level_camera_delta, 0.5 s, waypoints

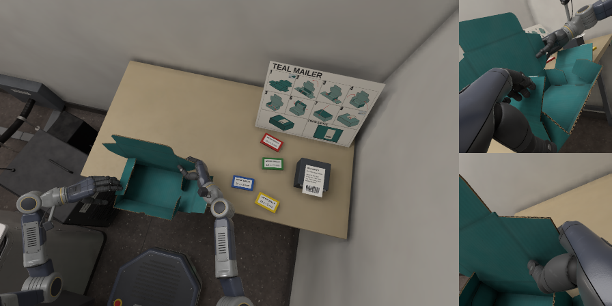R -182 906 247, -91 34 24, 25 -1 97, 0, tips 18 49 119, 16 60 124, 4 59 125, -12 59 122, -28 57 109. L -436 937 145, 60 80 -1, -71 53 -46, 84, tips 15 2 125, 21 -100 124, 4 -94 125, -12 -95 122, -27 -93 108. Base. Camera 1883, 0 95 32, 100 0 0

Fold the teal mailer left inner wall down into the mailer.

R497508498497499500500t499527482i504478490m501484492r501498499l501500500 L510508494498490505505t500503500i500501501m500495500r500496500l500494497 B500500500
